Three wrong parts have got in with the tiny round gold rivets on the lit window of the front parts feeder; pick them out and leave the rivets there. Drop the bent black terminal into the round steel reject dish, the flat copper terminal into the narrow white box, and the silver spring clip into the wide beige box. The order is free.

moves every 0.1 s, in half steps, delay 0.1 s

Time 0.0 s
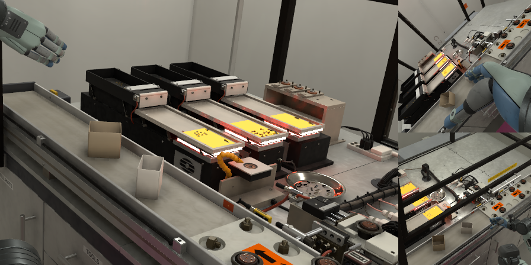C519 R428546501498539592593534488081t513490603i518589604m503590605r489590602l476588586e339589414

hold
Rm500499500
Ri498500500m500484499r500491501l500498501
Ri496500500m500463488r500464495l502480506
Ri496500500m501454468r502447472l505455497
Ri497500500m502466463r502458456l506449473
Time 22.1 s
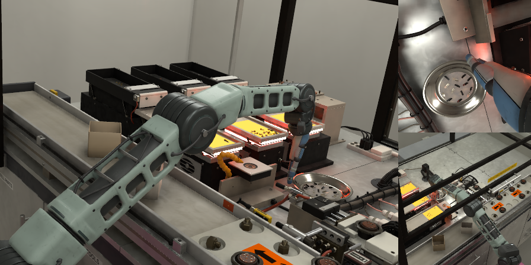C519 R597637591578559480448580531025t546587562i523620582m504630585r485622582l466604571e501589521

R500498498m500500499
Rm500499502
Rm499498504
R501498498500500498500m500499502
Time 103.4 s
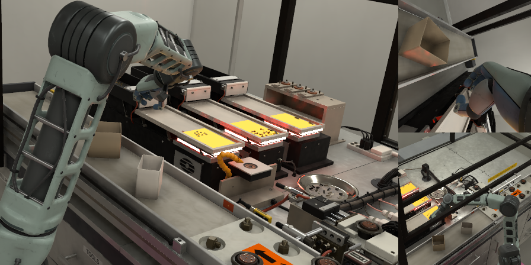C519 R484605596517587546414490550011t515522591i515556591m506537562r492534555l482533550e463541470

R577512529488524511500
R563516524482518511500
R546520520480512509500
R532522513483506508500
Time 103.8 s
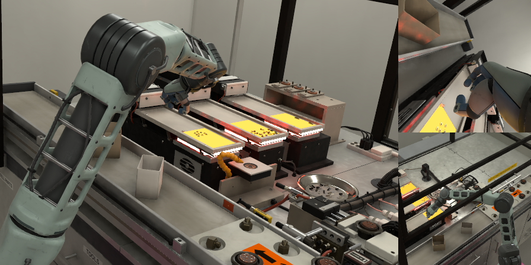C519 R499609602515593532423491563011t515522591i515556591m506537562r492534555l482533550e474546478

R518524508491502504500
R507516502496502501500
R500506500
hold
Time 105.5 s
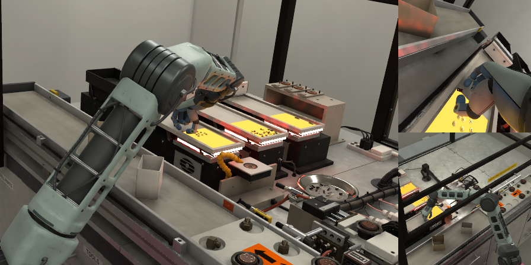C519 R503625605500600500424500566011t515522591i515556591m506537562r492534555l482533550e486558496

hold
Rt500505500i500496501
hold
R500500500i500496501
Rt500502500i501495500
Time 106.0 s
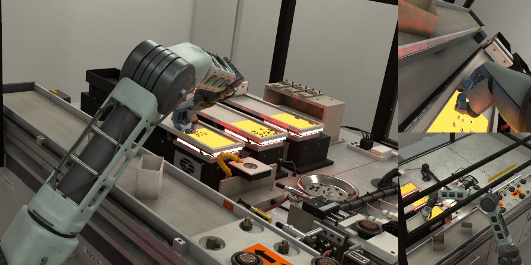C519 R503625606500600500424500566005t515527591i515552591m506537562r492534555l482533550e486558496

Ri501495500
Rt500502500i501496500
R498500499t500502500i500496501
Rt500503500i500496500
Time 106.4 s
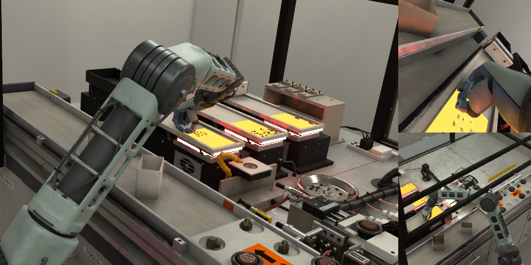C519 R503625606500600500425500566000t515529590i516546591m506537562r492534555l482533550e486559496

Rt500504500i500496500
Rt500499500i500501500
Rt500502499i500498499r500500499l500500499
Rm500500498r500500498l500500498
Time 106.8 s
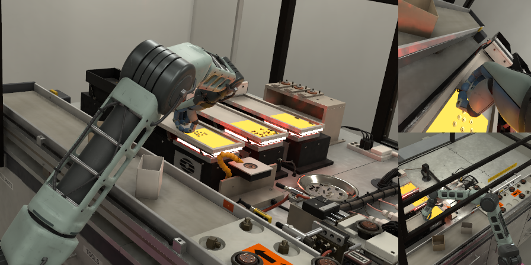C519 R503625606500600500424500566000t515530590i516545591m506537562r492534555l482533550e486558496

Rm500500497r500500497
Rl501500498
hold
Rm500500498r500501498l500501498
hold
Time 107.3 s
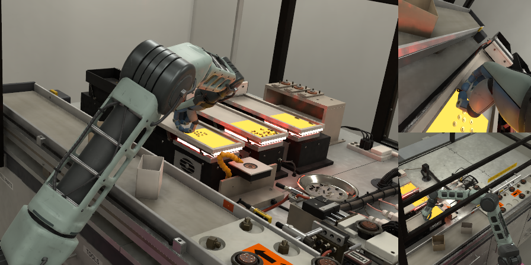C519 R503625606500600500424500566000t515530590i516544591m506537558r492535551l482534546e486558496

hold
R500496498
R500494498
R498490499
R496476491502500500500t500502499i500498499
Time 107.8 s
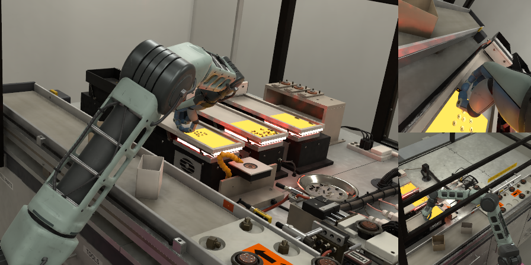C519 R503624605500600500425500566000t515530590i516544591m506537557r492535551l482534546e486558496

R492456475506500499500
R488450458513500495500
R484454442520500489500
R481464431527500485500
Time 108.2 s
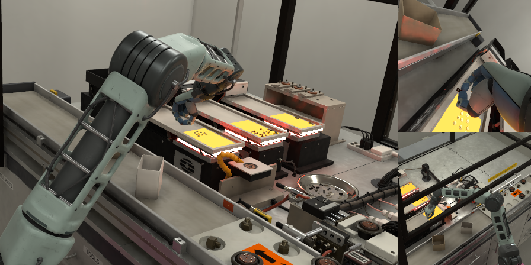C519 R501615597504599509425497566000t514531590i516544591m506537557r492535551l482534546e479550485

R477470421531500484500
R475478413533500482500
R474484410535500481500
R473490408529500483500
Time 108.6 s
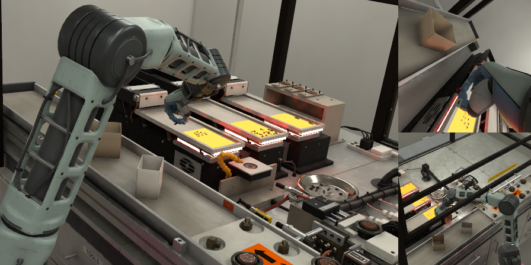C519 R497610580517593533424491564000t514531590i516544591m506537557r492535551l482534546e456539465

R474494401519500487500
R471496396510500491500
R472500392502500493500
R472506392497500497500
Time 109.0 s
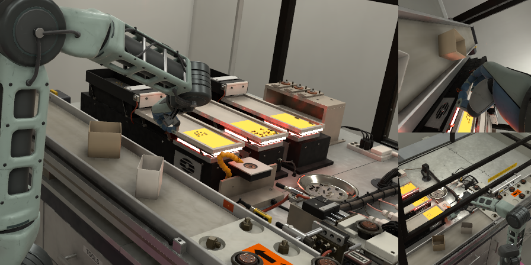C519 R491609558525587542423491564000t514531590i516544591m506537557r492535551l482534546e424535462

R473512396495500497500
R475518405
R479522421496500499500
R486524444
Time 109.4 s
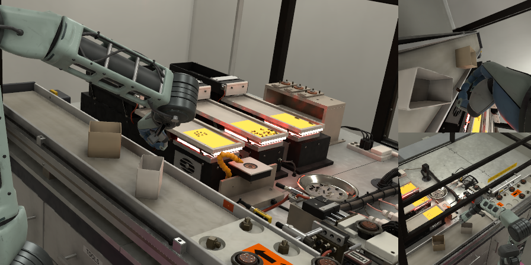C519 R486613537527588540424494564000t514531590i516544591m506537557r492535551l482534546e406538462

R492524469492500502500
R496518484493500504500
hold
R498498499498500500500
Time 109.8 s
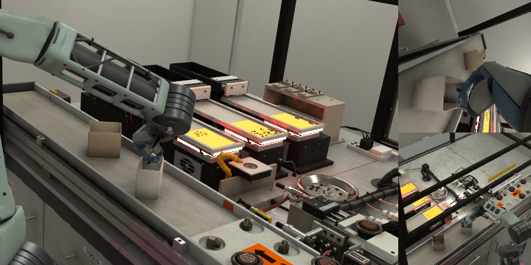C519 R485617533525589537424495565000t514531590i516544591m506537557r492535551l482534546e406538462

R498498500
hold
Rt500501500i500499500
Rt500501500i500499500
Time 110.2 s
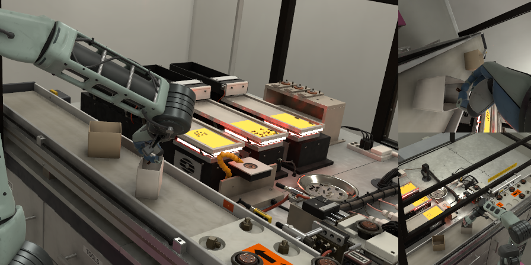C519 R485617533525590537424495565000t514531590i516544591m506537557r492535551l482534546e406538462

Rt500498500i500502500
Rt500497500i500503500
Rt500495500i499507500m500500501
Rt500498500i499507500m500500503r500500502l500499502
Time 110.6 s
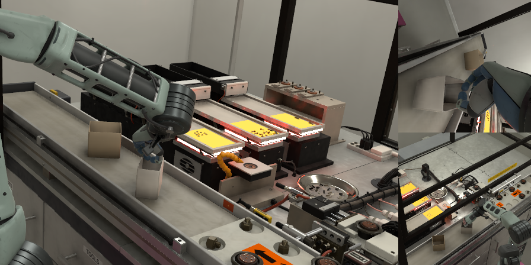C519 R485617533525590537424495565002t514528590i516547591m506537557r492535551l482534546e406538462

Rt500499500m500500504r500499503l501499502
Rl501499502
Rm499500502r500499502
Rr500500502l500500502
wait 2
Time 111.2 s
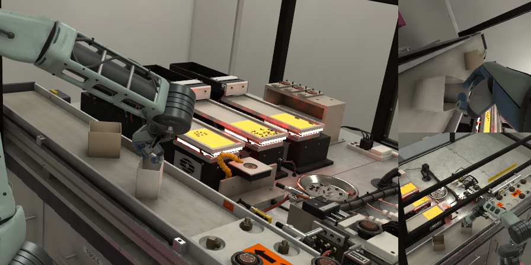C519 R485617533525590537424495565005t514527590i515552591m505537562r492534555l482533550e406538462

R500488498t500492500i499509500
R500474498t499484502i498517500
R498458499t497486501
R495444495t499491500i499508500e471508507
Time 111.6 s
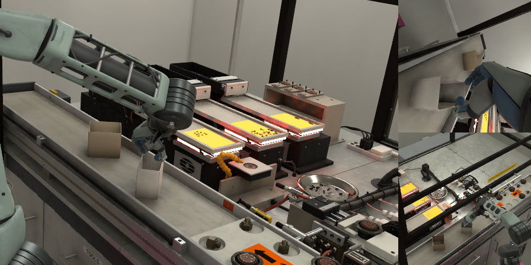C519 R485612533525590537424495565025t513514592i513566592m505537562r492534555l482533550e404538462

R491432490e463510509
R488428484t500498499
R485436481
R485448479
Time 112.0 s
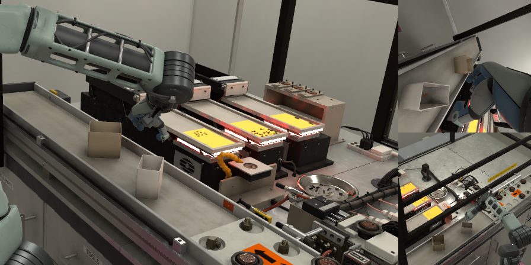C519 R483598530525589537424495565030t513510591i513569592m505537562r492534555l482533550e396540463

R488462482
R490476486
R494488491
hold
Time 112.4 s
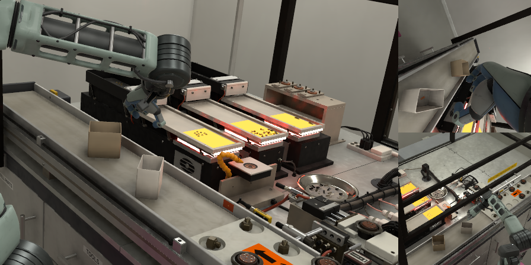C519 R481592527525589537424495565030t512510591i513569592m505537562r492534555l482533550e392541463

hold
hold
hold
hold
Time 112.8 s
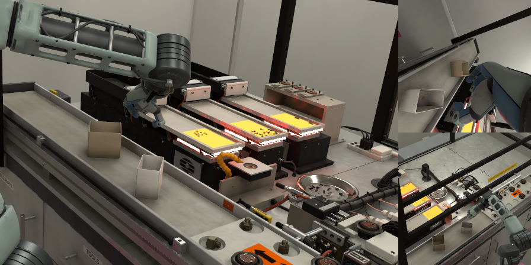C519 R481592527525590537424495565030t512510591i513569592m505537562r492534555l482533550e392541463

hold
hold
hold
hold
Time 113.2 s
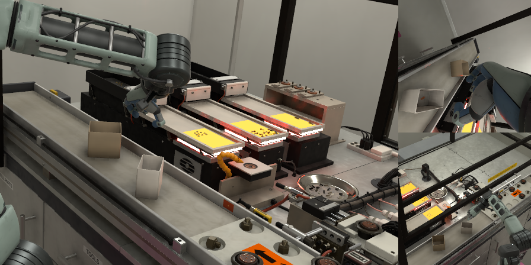C519 R481592527525590537424495565030t512510591i513569592m505537562r492534555l482533550e392541463

done
